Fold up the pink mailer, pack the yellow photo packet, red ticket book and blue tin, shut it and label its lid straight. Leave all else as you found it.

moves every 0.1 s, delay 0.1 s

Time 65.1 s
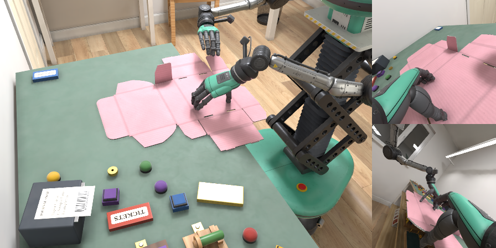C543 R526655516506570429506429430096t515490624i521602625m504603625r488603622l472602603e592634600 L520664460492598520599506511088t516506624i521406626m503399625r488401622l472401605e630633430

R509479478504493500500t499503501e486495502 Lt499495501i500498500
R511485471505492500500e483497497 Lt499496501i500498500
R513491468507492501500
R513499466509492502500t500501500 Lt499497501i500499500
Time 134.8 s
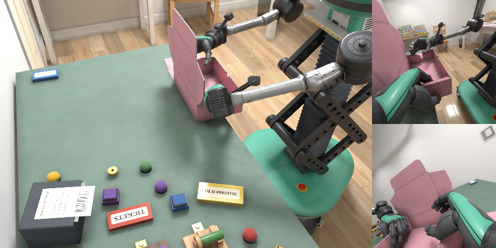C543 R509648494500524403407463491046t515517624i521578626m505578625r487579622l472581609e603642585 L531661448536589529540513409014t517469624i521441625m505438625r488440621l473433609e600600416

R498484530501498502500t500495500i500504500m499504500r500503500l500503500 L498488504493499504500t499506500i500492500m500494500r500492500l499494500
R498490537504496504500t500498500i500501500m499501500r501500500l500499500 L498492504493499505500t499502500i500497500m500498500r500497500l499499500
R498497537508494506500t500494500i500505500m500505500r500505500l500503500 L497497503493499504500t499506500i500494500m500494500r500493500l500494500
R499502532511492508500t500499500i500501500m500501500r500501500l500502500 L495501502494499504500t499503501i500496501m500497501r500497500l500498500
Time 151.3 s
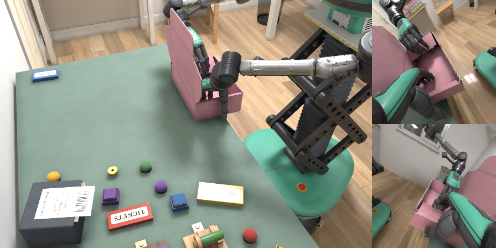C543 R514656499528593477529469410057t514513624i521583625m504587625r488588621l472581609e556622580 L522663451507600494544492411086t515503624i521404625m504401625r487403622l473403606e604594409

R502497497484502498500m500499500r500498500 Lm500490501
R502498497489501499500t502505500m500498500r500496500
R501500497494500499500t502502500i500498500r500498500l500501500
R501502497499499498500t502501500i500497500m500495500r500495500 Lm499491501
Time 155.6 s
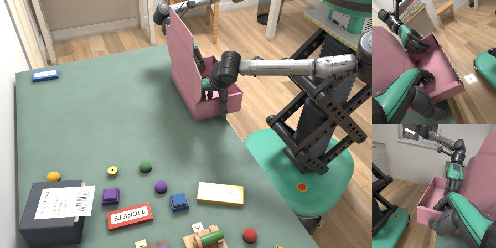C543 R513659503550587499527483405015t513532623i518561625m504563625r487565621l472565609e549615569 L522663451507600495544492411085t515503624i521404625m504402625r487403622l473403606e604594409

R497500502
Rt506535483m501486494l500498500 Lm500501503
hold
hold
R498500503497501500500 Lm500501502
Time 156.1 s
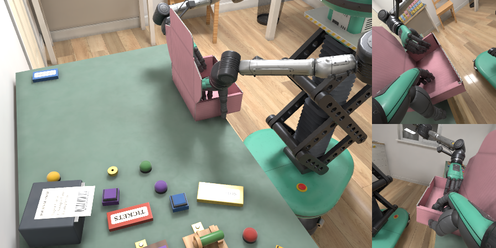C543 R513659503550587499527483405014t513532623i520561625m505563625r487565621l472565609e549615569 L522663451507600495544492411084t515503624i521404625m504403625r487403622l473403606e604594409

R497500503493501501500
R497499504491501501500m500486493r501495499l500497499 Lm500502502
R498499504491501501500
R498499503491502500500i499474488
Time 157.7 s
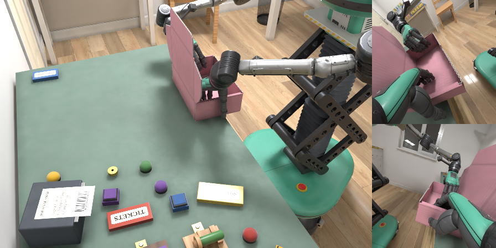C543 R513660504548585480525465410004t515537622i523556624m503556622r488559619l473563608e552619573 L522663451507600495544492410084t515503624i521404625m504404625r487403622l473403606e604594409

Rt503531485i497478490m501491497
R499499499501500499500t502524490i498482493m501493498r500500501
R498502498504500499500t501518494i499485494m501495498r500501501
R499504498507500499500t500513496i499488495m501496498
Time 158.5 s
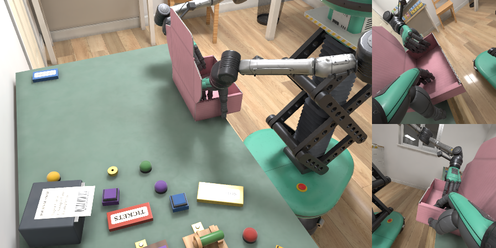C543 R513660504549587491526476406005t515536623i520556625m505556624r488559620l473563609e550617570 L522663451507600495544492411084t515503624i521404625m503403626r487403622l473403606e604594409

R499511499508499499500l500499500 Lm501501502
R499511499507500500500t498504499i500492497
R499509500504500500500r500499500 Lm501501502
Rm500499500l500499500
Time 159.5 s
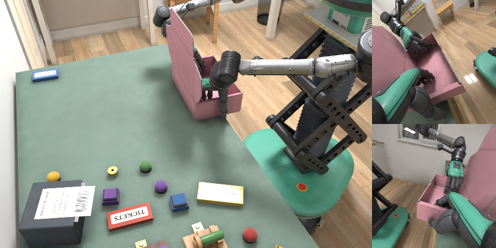C543 R513662504550587499527483405003t515537623i521555625m504556623r488556621l473559608e549616568 L522663451507600495544492411084t515503624i521404625m504403625r487403622l473403606e604594409

Ri498475487r500497499
Rm501490495
hold
R499506501
hold
Lm500502502
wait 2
Rt502532484i499476487m500491495r501497499 L503509498t500497500i500503500m500504501r500503500l500502501
R499505500t501529487i499477489m500492496l500501501 L502505499t500493501m500502501r500506500l500504502
R499504500t501526488i499478489 L501502499t501484501i499507501m501505500r500506500l500504502
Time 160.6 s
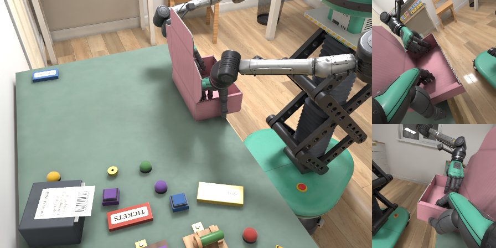C543 R513662504550587499527483405003t515537623i521555625m504555623r488556621l473560609e549616568 L522663451508599494544491411080t515499625i521406625m503403625r487406622l473405607e604594409

R499503501t500525489i498480490m501493497r500498499 L501501498498501497500t501482500i499508501m501507500r500504500l500504501
R499502501t500524490i498481491l500499500 L502501497499502498500t501478498i499512500m501510500r500503500
Rt500523490i498481491m501494497 L502501497500503499500t501482497i500512499m500510500r500505500l500504501
Ri496482491 L501501497500503499500t501482496i500514498m500513499r500510500l499506500
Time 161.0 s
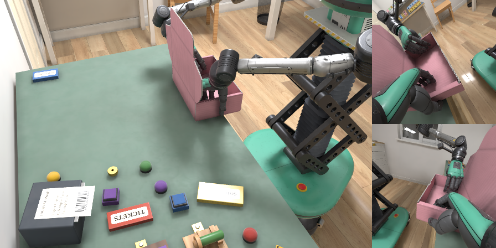C543 R512662504550587499527484405004t515536623i524554625m505555624r488556620l473560609e549616568 L523663450509599493542489410047t516477624i520420626m504412625r487412621l474413610e604594409

Rt499523490r500499500l500499500 L501500498501503500500t501483495i500511498r500508500
Rt500523491 L501500499t502480494i500514498m500513499r500506500l499504499
Rt502523491m500495498 L501500499501502500500t502483495i500510498m500511499r500508500l500507499
Ri503483492m500496498l500499500 L501499499501503500500t502485496r500509500l500509500
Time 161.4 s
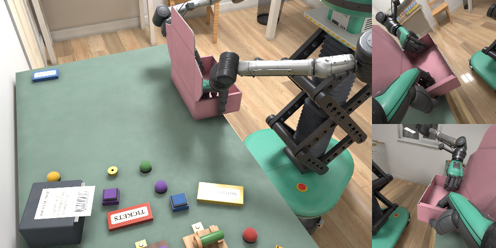C543 R512661504550587499527484405004t512535623i517554624m505555623r488555621l473559609e549615568 L524663448509599493539490408020t515467621i520436623m504428624r487422622l473421609e604594409

L500499500t500511503i501493502m500500502r500508500
L500499502501501500500t499515504m500498502r500502500l500502500
Ri497485493r500498499 Lt499517503
L500500500t500506500r500499500
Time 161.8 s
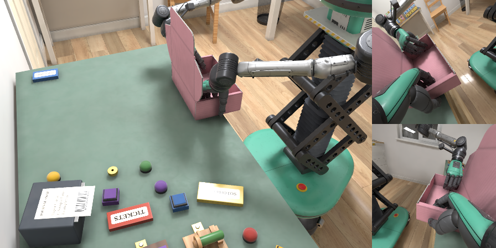C543 R512662504550587499526484405004t515535624i524553625m505555623r488555621l473558609e549615568 L524663449509599494537491407035t515479625i521430625m504429625r487428622l473426609e604594409

Lt500499499
hold
R500500500500500500500 Lt500498500
hold
Ri497483492
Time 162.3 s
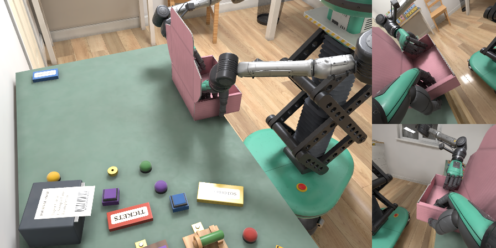C543 R512662504550587499526484405004t515535623i523554625m505555623r488555620l473558609e549616568 L524663448509599494537491408034t515478624i521429625m504429625r487428622l473426609e604594409

Rl500498500
hold
Lm500501500r500501500l500501500
L501499499500501501500t500496500i500504500m500505500r500505500l500505500
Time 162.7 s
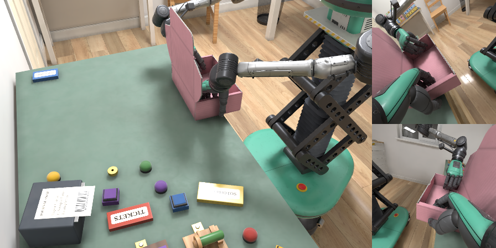C543 R512662504550587500526484405004t515535624i524554625m505555623r488555620l472557609e549615568 L524663448509599494537491408034t515478624i521429625m504429625r487428622l473426609e604594409

L503497499500502503500
Rl501498499 L504496499500503504500t500496500i500504500m500505500r500505500l500505500
L504496498500503505500t500496500i500504500m500505500r500505500l500505500
L503497499500503504500t500496500i500504500
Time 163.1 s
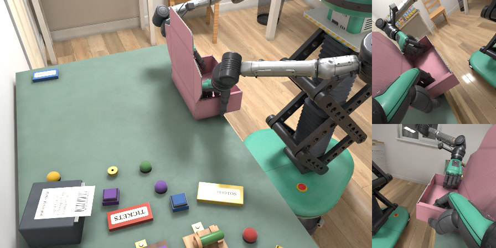C543 R512662504550587500526484405004t515535624i524554625m505555623r488555620l473556609e549615568 L525661448504600494534493406023t515473624i521434625m504435625r487435622l473433609e606594407

Lt500496500
Rt499523491i495483492l501500500 Lt500495499i500502500m500501500
Lt500501500i499500500
Lt500497500i500504500m500505500r500505500l500505500
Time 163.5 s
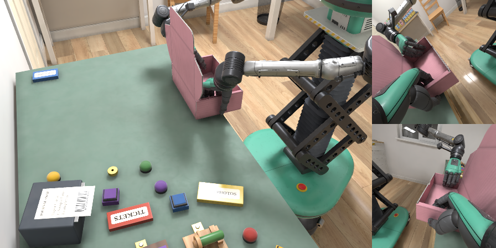C543 R512662504550587500526484405004t516534624i527552624m505554623r488555620l474557609e549615568 L525661448502600493533493406016t515468624i521437625m504438625r488437622l473435609e607594407

Li500504500
Ri492484491m500497499r501498499 Lt500496500i500505500m500505500r500505500l500505500
Lt500496500i500505500m500505500r500505500l500505500
Li500505500m500503500r500505500l500505500
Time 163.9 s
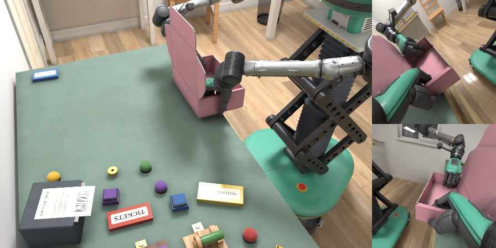C543 R512662504550587500527484405004t515534624i522553624m505555624r488556621l474557609e549615568 L525661448502600494533493406008t515466624i521442626m504443626r487443622l473441609e607594407

Rt500524490i497484492 Lt500497499i500502499m500501499r500505500l500505500
Lt501487495i499506497m500503498
Lt503476490i499511495m500506497r501504498
Ri492482491r500499499 Lt503473488i499513494m501507496r501505498
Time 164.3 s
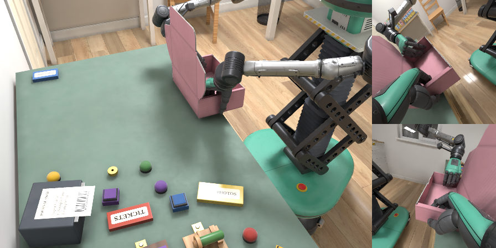C543 R512662504550587500526485405004t516534624i528551624m505554623r488555620l474557609e549615568 L525661448502600494533493406005t515464624i521444625m504444625r487446622l473446609e607594407

Li499513495m501507497
R500497500 L500497500l500501500
R498494499i499485493l501499499 L500493500m500507497
R494493494499499500500 L497492496500498500500
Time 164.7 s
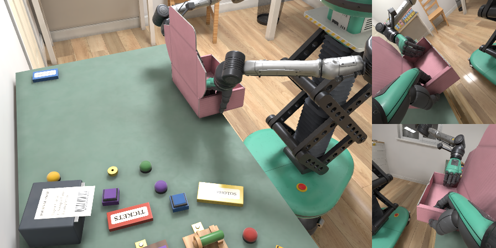C543 R512661504550587500527484405004t511534623i518552624m505555624r488556620l473558609e549615568 L525660448502600494533493406004t515463623i520444625m504445625r488446622l473447610e607593407

R489493489499498500500t505524491i502487494 L494494491500497500500
R491496489500498500500 L495497491500497500500
R495498494t506524491l501500500
hold
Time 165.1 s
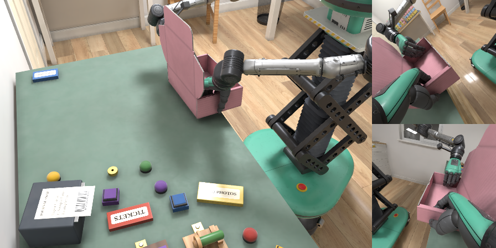C543 R509659501550587501529484406004t512534623i519553624m505555624r488556620l473558609e546611562 L523659445502600494535493407004t515463624i520444625m504445625r487446622l473447610e607593406

L500499501
Ri501486493r500499500l499500500
hold
R501499499
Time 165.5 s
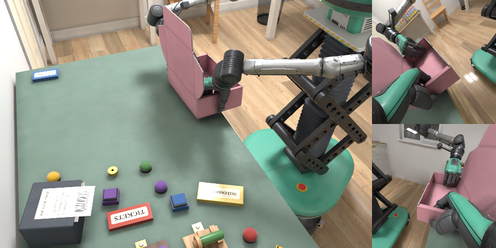C543 R509659501550587501529484406004t512535624i521553624m505555624r488557621l473559609e546611562 L523658445502600494535493407004t515463624i520444625m504445625r487446622l473447610e607593406

R502498500t505524491i499484493r500498499l499499500 L501499500t502475489r501506497
hold
Ri495483491l500498500 L500498501500499500500
Rt500525490i491481490 Ll500502499
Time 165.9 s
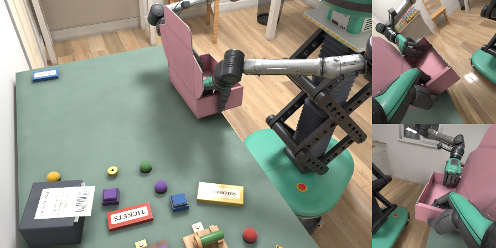C543 R509659501550587501529484406004t517534624i527552625m505555624r488556620l472558609e546611563 L524658445502600494535493407004t515463624i520445625m504445625r488446622l473446610e607592406

hold
Rt503524490i497483491l501498499
Ri499485492 L501500500 B504500500
B510500500
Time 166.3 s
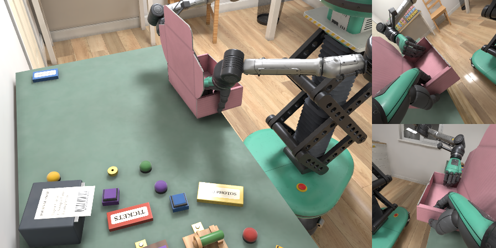C543 R509659501550587501529484406004t512534624i517553624m505555624r488556620l472558609e546611562 L523658445502600494536493407004t515464624i520445625m504445625r488446622l472447609e607592406

Rt507525490i502487494l502499500 B517500500
B522500500
B528500501
B532500501
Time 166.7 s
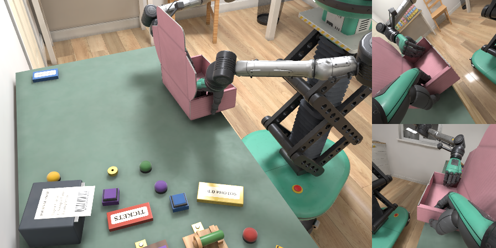C543 R501659498550587501529484406004t512535624i518553624m505555624r488556620l472558609e538611559 L516658442502600494536493407004t515464624i520445625m504445625r488446622l472447609e599592403

Ri502486494l500499499 B536500501
R500500499500500500500 L499500500 B538500500
B539500500
Rt507524491i499485493l499499500 B539500500
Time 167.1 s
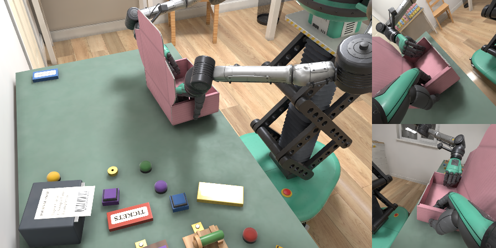C543 R487659492550587501530484406004t513535624i521553624m505555624r488556620l472558609e523611553 L501658436502600494536493407004t515464624i520445625m504445625r488446622l472447609e585592397

R500500500 B539500501
B537500501
Ri503486494 B534500501
B529501500
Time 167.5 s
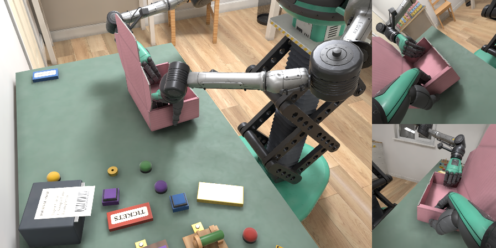C543 R473659486550587502530484406004t512535624i517553624m505555624r488556620l471558609e509611548 L487658430503600494536493407004t515464624i520445625m504445625r488446622l472447609e571592392

B525501500
B519500500
B513500501
B506500500
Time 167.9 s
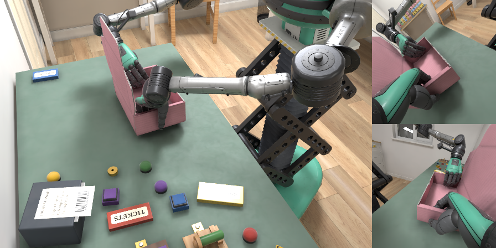C543 R465659483550587502530484406004t513535624i519553624m505555624r488556620l471558609e502611544 L480658427503600494536493407004t515464624i520445625m504445625r488446622l472447609e564592389

hold
hold
Rt508524490i501485493l500498500
hold
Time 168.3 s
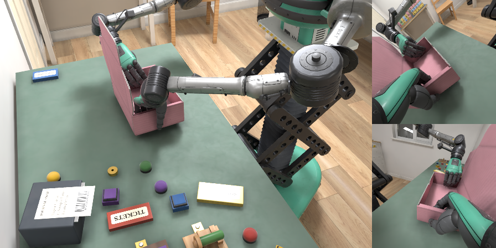C543 R465659483550587501530484406004t513535624i521553624m505555624r488556620l472558609e501611544 L480658427502600494536493407004t515464624i520445625m504445625r488446622l472447609e563592389

Lt502475489i500512495m500506497l502501500
hold
Rt504524490i495484492l499498500
hold
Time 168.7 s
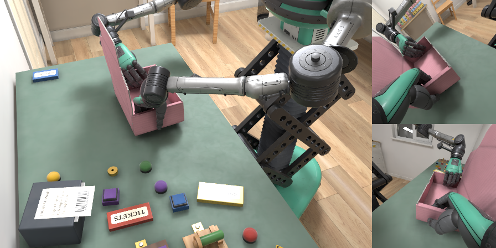C543 R465659483550587501530484406004t516535624i523553625m505555624r488556620l472557609e501611544 L479658427503600494536493407004t515464624i520445625m504445625r488446622l473447610e563592389

Rt504524490l500497499
Ri500485493l502496499
R500501500500500500500 L500501500500500500500
R500503500 L500504500
R500506500 L501507500l500502499
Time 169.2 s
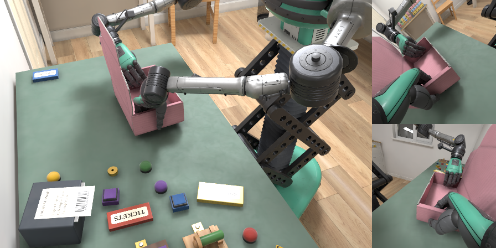C543 R465659483550587502531484406004t514535624i518553624m505555624r488556620l471557610e501611544 L479658427503600494536493407004t515464624i520445625m504445625r488446622l473447610e563593389

R500507500 L501509500
R500507500t504516495i501490496m500498499r500499500l502498499 L500509500t501483494i500508497m501504498r500504498l500501500
Rt501504499i501498499m500499500r500499500l500499500 Lt500496499i500502500m500501500r500501500l501500500
Rt500499500i500501500m500501500r500501500l500501500 Lt500501500i500499500m500499500r500499500l500499500
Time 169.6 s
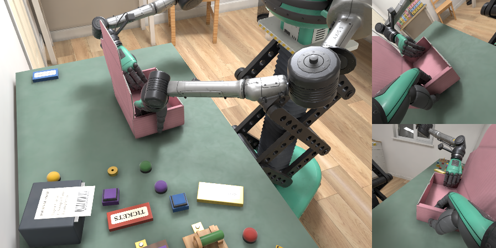C543 R465661483550587502531484406005t514534624i518553624m504555624r488556620l471557609e501611543 L479662427502600494536493407005t515464624i521445625m504445625r487446622l473447609e563594390

Rt500499500i499501500m500502500r500502500l500502500 Lt500501500i500499500m500498500r500498500l500498500
Rt500499500i499502500m500502500r500503500l499502500 Lt500501499i500498499m500498499r500498500l500497500
Rt500498500i499502500m500503500r500503500l499503500 Lt500501500i500497500m500497500r500497500l500496500
Rt500494500i500509500m500507501r500507500l500508500 Lt500506500i500493500m500492500r500491500l500493500
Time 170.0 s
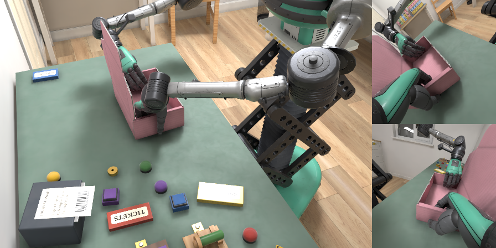C543 R465662483549587502531484406010t514532624i518556625m504557624r488558620l471559610e501611543 L479662427502600494536493407010t515467624i521442625m504443625r487444622l473445609e563594390

Rt501492500i501511500m500509501r500508501l502513499 Lt500508500i500490500m500490500r500488500l500489500
Rt501495500i502509501m500508501r500507501l502511499 Lt500506500i500493500
Rt501499500l502508499 Ll500492500
Ri502501500l501502500 Ll500495500
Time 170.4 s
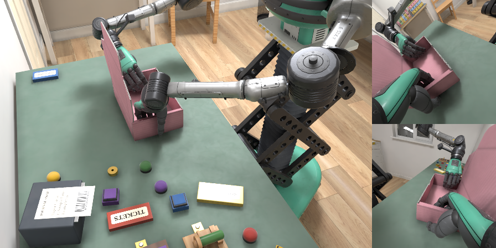C543 R465662483550587502530484406027t515525624i519567625m504567625r488567621l473572609e501611543 L479662427502600494536493407026t515474624i521433625m504433625r487432622l473434609e563594389

Rl500498500
R500497500500501502500 Lt500503500i500496500m500497500r500497500l500495500
R499489500501504509500i501501500 L500499502500499500500
R499481501501506515500t500497500i501504500m500503500r500503500l500502500 L499498503499498500500t500504500i500496500m500496500r500496500l499496500
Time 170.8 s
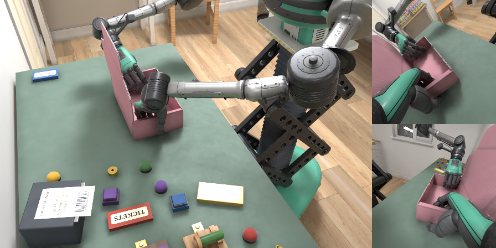C543 R465661483548588501530485406026t515526624i520567625m504568625r488568621l473571609e502613547 L479662427502600494536493407030t515476624i521430625m504431625r487430622l473428609e563594389

R499476501501508518500 L499498504499497500500t500505500i500496500m500496500r500496500l499496500
R500475501501508518500t500496500i500504500m500504500r500505500l500503500 L499498504499497500500i500496500m500496500r500496500
R500475500501508518500t500497500i500503500m500503500l499503500 L499499503499498499500t500506500i500495500m500495500r500495499l500495500
R500476499501508518500 L498498502499498499500t500504500
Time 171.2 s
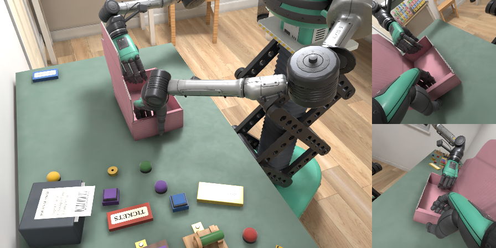C543 R463652483524597500522494403034t515522624i521572625m504571625r488572621l473574609e506616561 L479662428503600493540492409040t515481624i521425625m504426625r487425622l472423609e563593390

R500476498501509516500 L498498503499498500500t500506500i500494500m500494500r500494500l500494500
R500475496501511513500 L498498503499497500500t500503500i500497500m500497500r500497500l500497500
R500473493501514509500 L499499503t500506500i500494500m500494500r500494500l501496500
R500472490501516505500t500502500i500497500m500498500r500498500l500497500 L498499502499498500500t500503500i500497500m500497500r500497500l500497500
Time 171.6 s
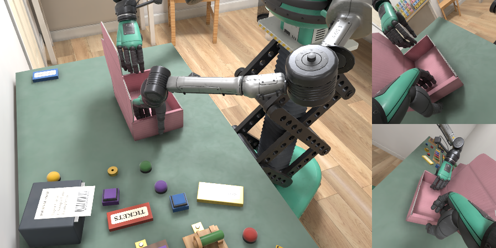C543 R462643482503600500509499400037t515521624i521573625m504573625r488573621l472576609e507616567 L478661429504600491543490410052t515486624i521420625m504420625r487419621l472417609e562593390

R499470488500518502500t500505500i500499500m500499500 L498499502499498500500t500507500i500493500m500493500r500493500l501495500
R499470487500519500500t500500501i500501500r499500500l500498500 L498498503499497500500t500503500i500498500m500498500r500498500l500497500
R499469486500520500500t500502500i500499500m500499500r500499500 L498498503499497499500t500507500i500494500m500493500r500493500l500497499
R500469486500520500500t501509498i500495499m500497499r500497500l500497500 L498498503499497499500t501502500i500498500m500498500r500498500
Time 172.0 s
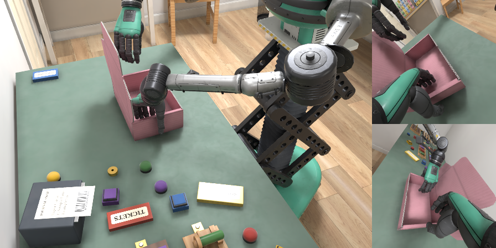C543 R462631477500600500483500401034t515523625i521572625m504572625r487572621l472573609e505614565 L477661430505599490546489412063t514492624i521414625m504414625r487414622l473412609e561592390

R500469486500520500500t500502500i500498500m500497500r500497500 L498499503t501507500i500493500m500493500r500493500l500493498
R500470487500520500500t500502500i500497500m500496500r500496500l500495500 L498499503500498500500t500502500i500498500m501498500r500498500l500496499
R499470486500520500500i500498501m500496501r500496500 L498501502500498500500t500507500i500493500m501493500r500493500l500494498
R498470486500520500500m500498500r500498500l500499500 L499503501499498500500m500495500
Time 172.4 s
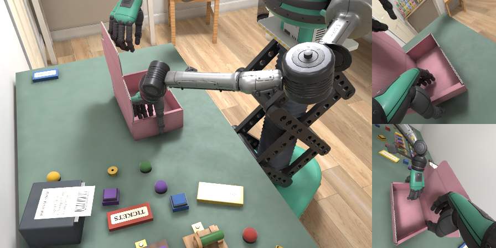C543 R462619471500600500456500410026t515527624i521568625m504567625r488568621l472569609e501611559 L476660431506599490548488413074t515498624i521408625m504408625r487408622l472406607e560592391

R497470485500520500500t500505499i500499500 L501505501
R495471485501520499500t500499500m500499500l500500501 L501507500
R492471485501520499500t500501500i500498500r500499500 L501508500
R490472485501520499500t500497501i500501500r500500501 L501508500
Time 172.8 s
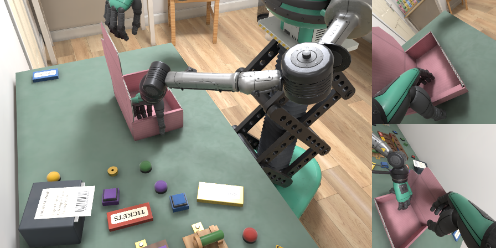C543 R460607465501600501433501426022t515529624i521567625m504566625r488567621l472569609e497604548 L476662432506599489549488414084t515503624i521404625m504404625r487403622l473403606e560593391

R490473484501520499500t500500501i499500500 L502510500
R489472484501520499500i500499500 L502512499
R488472483501520499500r500499499e492468473 L503515499m500498501
R489476485501518499500e493466481 L503517499
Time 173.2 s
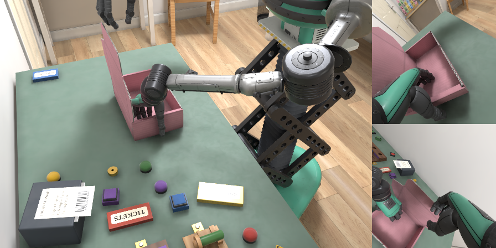C543 R456595459503600501415503448022t515529625i521566625m504565625r487567622l472568610e494594536 L476663432504600491550490414083t515503624i521404625m504406624r487403622l473403606e561594391

R492486492501511500500e496479490 L503517499m500497501
Re498492497 Lm500496502
hold
Lm500495502
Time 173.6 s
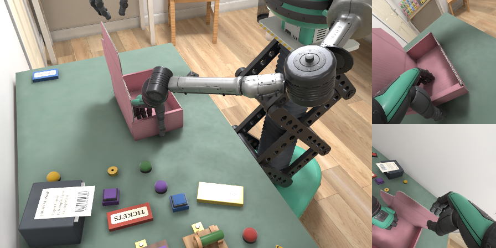C543 R454590456503600502408504460021t515529625i521565625m504565625r488565621l472568610e493588534 L476663432503600493550493414083t515503624i521405625m504406624r487403622l473403606e561595391

R498501499 Li500498500m500494502
Li500497500
R497502498 Lm500493502
R495503498 Lm500493502
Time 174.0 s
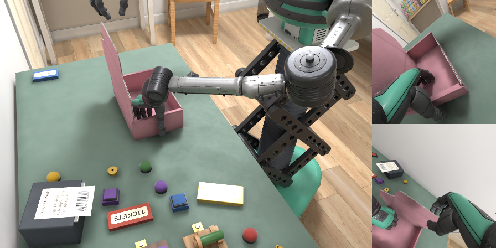C543 R454590456503600502408503460021t515529625i521565625m504565625r488565621l472568610e493588534 L476663432502600493550493414083t515503624i521405626m504406625r487403622l473403606e562595391

Lm500492502
Li500497499
Li500496499
Lm499491501
